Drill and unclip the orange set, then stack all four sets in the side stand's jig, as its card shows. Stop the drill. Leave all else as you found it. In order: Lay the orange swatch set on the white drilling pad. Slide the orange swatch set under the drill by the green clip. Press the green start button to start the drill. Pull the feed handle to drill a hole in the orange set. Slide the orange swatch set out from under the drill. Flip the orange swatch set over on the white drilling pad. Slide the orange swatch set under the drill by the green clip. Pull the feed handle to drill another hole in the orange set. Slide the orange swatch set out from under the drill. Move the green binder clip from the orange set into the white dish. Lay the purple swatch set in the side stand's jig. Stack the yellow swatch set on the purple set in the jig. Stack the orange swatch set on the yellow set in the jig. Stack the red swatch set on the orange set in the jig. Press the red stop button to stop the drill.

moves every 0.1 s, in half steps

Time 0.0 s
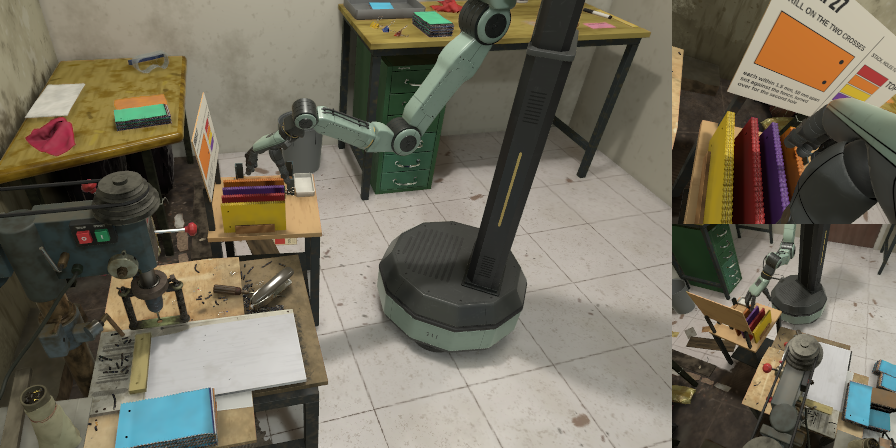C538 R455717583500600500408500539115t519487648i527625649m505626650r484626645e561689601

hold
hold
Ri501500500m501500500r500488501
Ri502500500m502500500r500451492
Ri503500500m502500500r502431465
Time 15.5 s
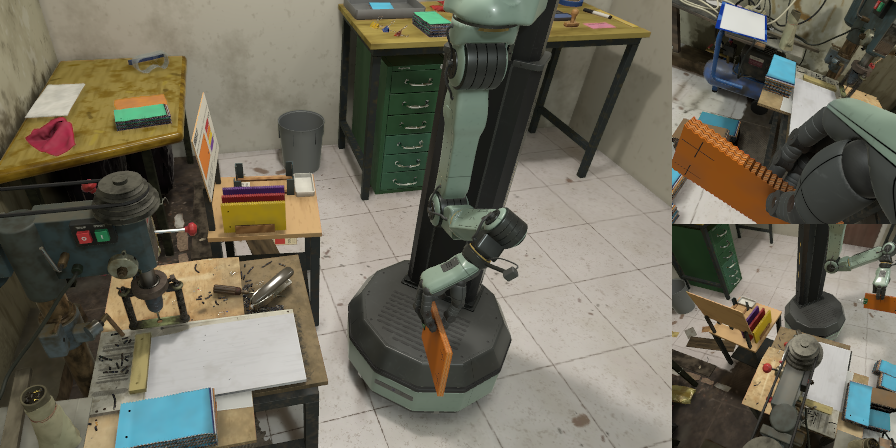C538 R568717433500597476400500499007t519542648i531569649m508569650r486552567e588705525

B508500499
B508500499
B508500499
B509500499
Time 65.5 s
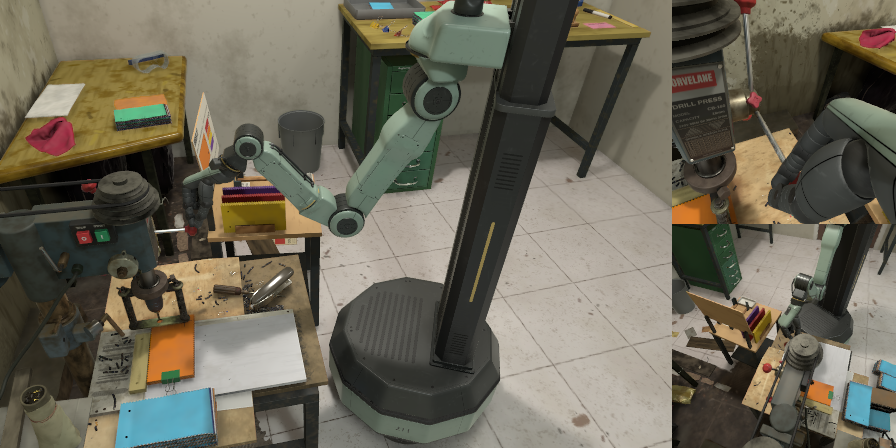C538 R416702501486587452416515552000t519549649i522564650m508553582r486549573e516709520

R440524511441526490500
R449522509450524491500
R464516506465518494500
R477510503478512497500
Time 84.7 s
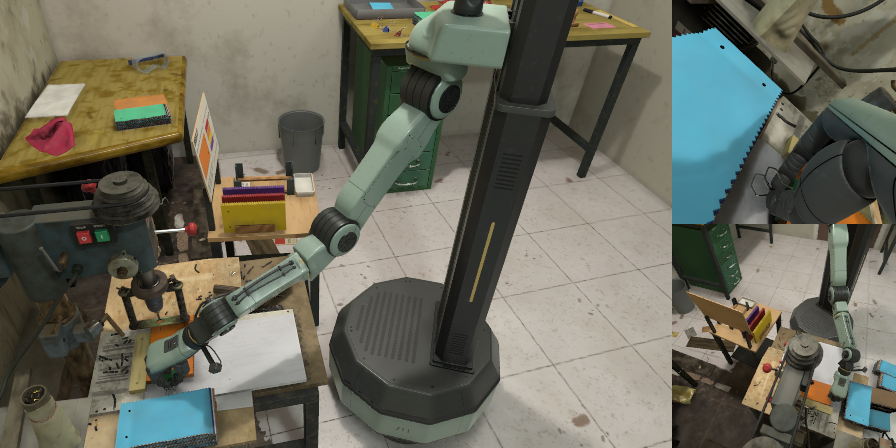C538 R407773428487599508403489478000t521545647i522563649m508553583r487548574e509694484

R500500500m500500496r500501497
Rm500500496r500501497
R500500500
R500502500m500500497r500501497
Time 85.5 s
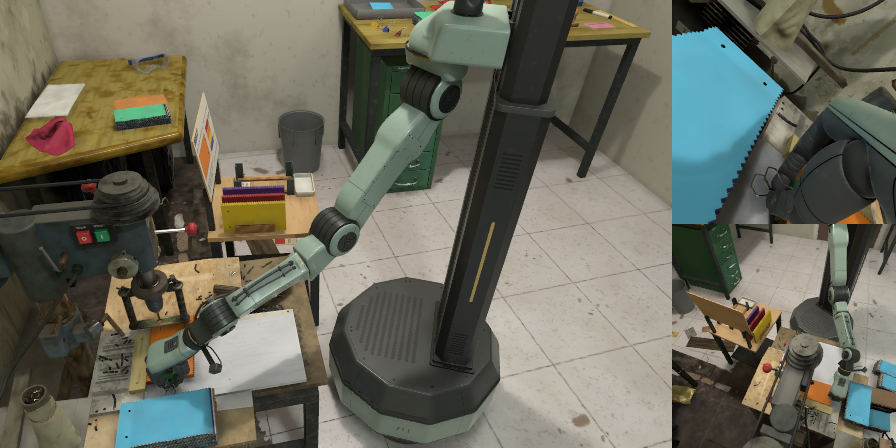C538 R407773428487599508403489478000t521545647i522563649m508554576r486551568e508694484

hold
hold
hold
R526498505500502500500
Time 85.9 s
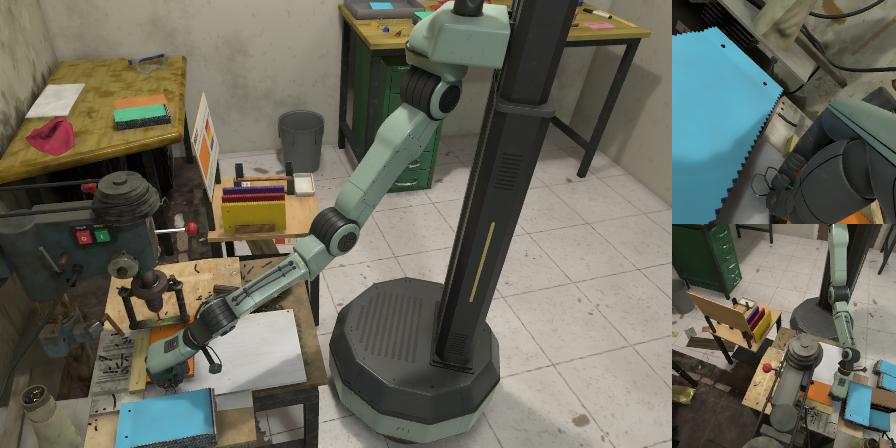C538 R408773428487599508403489478000t520545647i522563649m508554576r486552567e508694484

R555498508497504500500
R574502511
R581500513497504500500
R587502513497504500500
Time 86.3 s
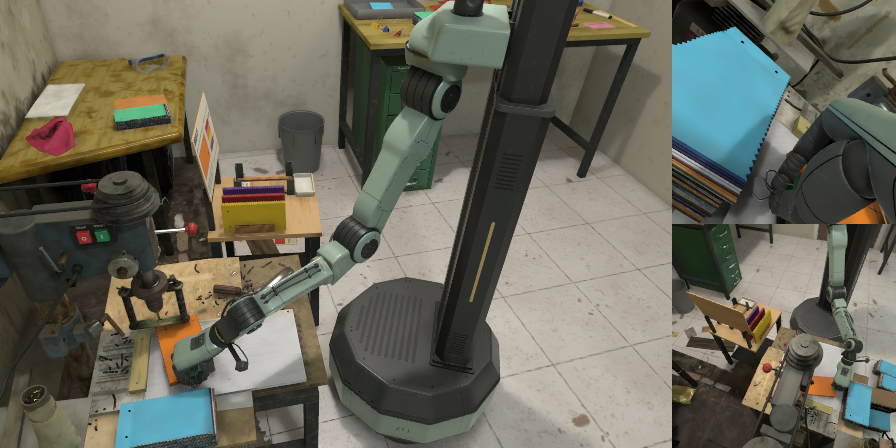C538 R424773430487599506402489481000t518546647i522563649m508554576r486552567e523706491

R587500513497504500500
R587500513498504497500
R587502513498504497500
R587502513499506498500
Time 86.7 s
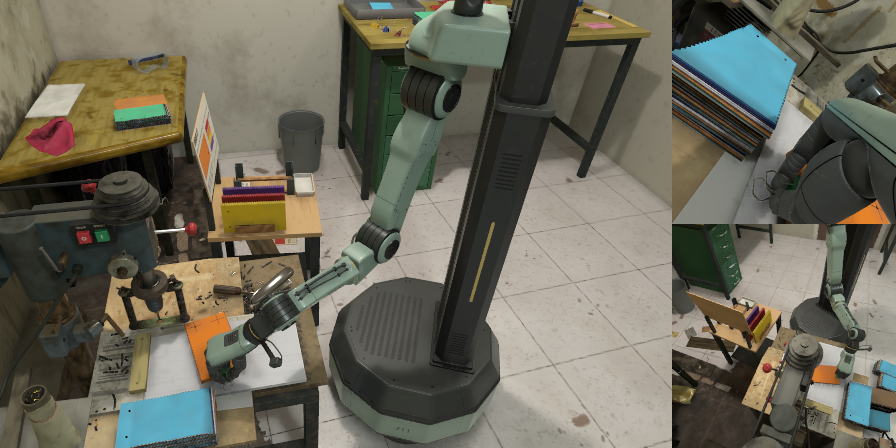C538 R444773432488599504402489484000t517546647i522563649m508554576r486552567e538714500

R587500513499506498500
R585500512496504498500t504509497
R587502513496504498500
R587502513498506497500
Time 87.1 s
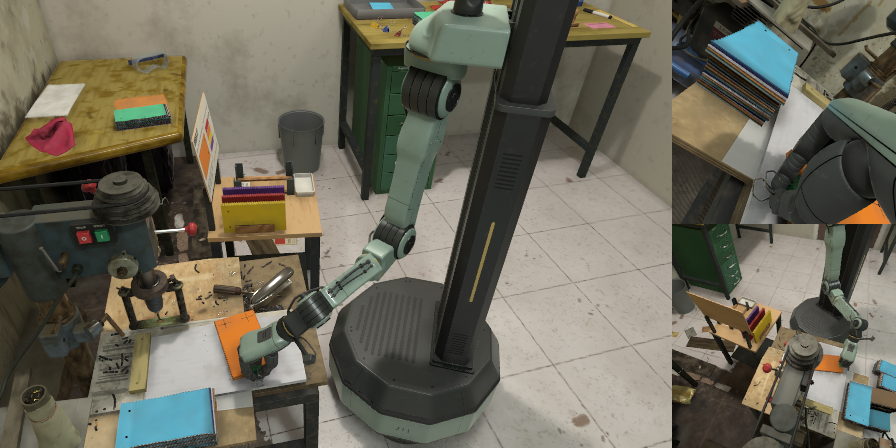C538 R463773435489599501401489488000t518546647i522563649m508554576r486552567e550718509

R585500512499506498500t505508498
R583500512497504500500
R580502511496504498500
R564502511
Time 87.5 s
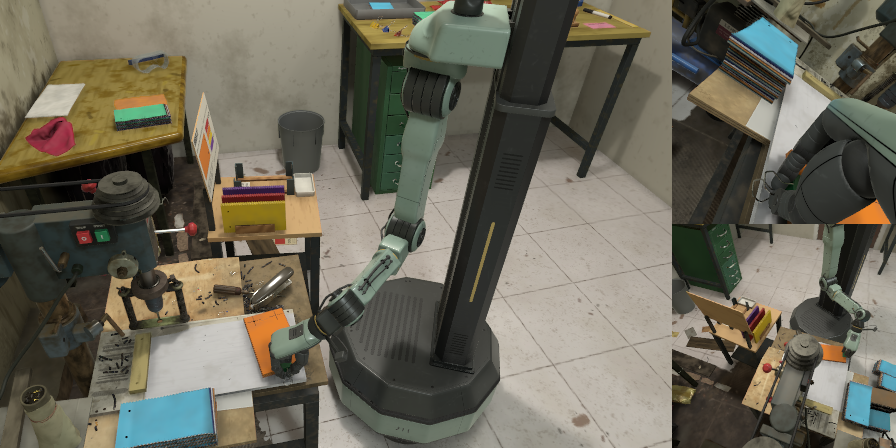C538 R481773437489599499401489492000t518546647i522563649m508554576r486552567e559720518

R543502507500502497500
R521500504
R506500501t505508498i501493498
Rt505509497i501492497
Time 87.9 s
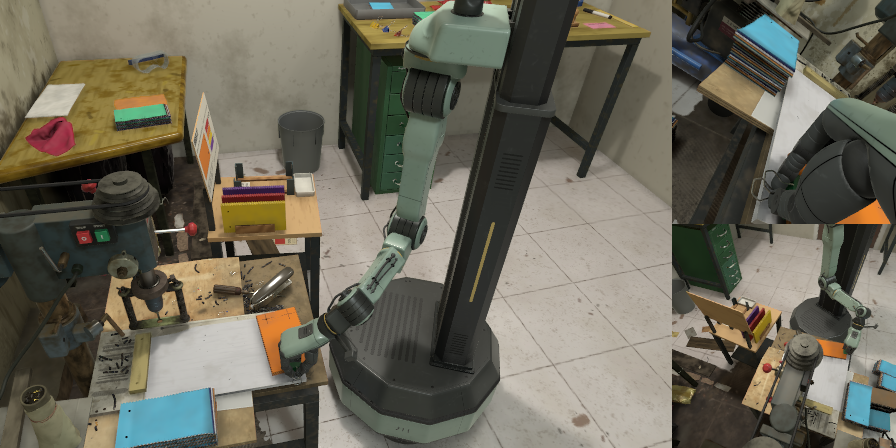C538 R485773437490599500401490492000t519546647i522563649m508554576r486552567e561720521

hold
hold
hold
R502498499
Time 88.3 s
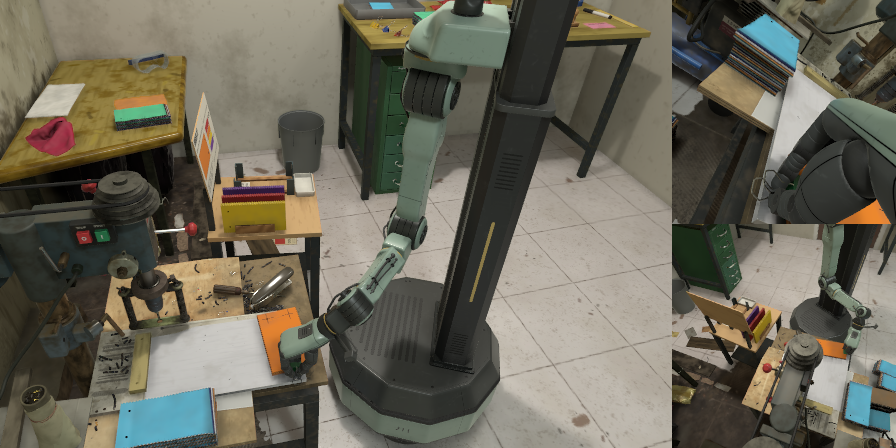C538 R485773437490599500401490492000t519546647i522563649m508554576r486552567e560720521

hold
hold
hold
hold
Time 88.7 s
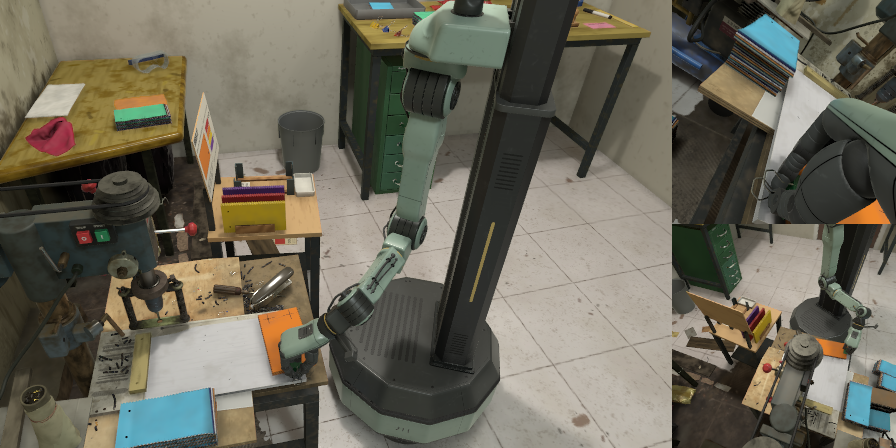C538 R485773437490599500401490492000t519546647i522563649m508554576r486552567e560720521

hold
Rt504506498i501495498
Rt501502500i500498500
Rt500499500i500501500
